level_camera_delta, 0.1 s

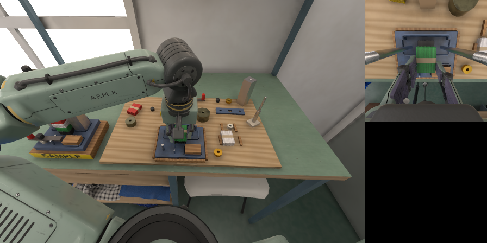R -7 371 295, 0 99 15, 100 0 -3, 39. Base. Head -17 47. Camera 455, 0 73 68, 100 0 0

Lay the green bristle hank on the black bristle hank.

R500503506501500500497 B500500500
